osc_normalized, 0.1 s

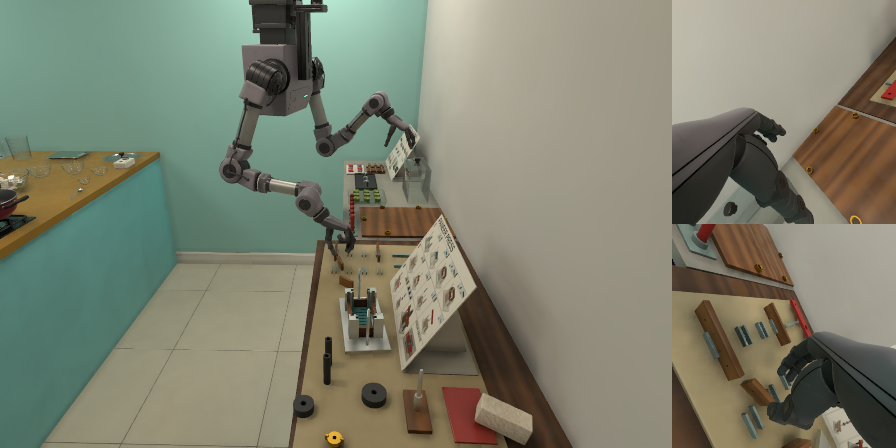R 354 -321 79, 20 -28 -94, 82 58 1, 38, tips 15 20 124, 23 73 126, 5 73 125, -11 40 66, -27 38 59. L 450 280 335, 0 0 -100, -100 0 0, 96, tips 15 12 123, 26 -105 124, 5 -106 125, -16 -106 122, -40 -102 103. Base. Camera 737 -1590 788, -27 87 -41, 95 30 0

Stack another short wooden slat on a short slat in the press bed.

[-0.003, 0.008, -0.037, -0.002, -0.002, -0.040, 0.26, 0.003, 0.016, -0.001, -0.001, -0.016, -0.003, 0.000, -0.012, 0.000, 0.000, 0.000, 0.000, 0.000, 0.000, 0.000, 0.000, 0.000, 0.000, 0.000, 0.000, 0.000, -1.00, 0.000, 0.000, 0.000, 0.000, 0.000, 0.000, 0.000, 0.000, 0.000, 0.000, 0.000, 0.000, 0.000, 0.000, 0.000, 0.000, 0.000, 0.000]
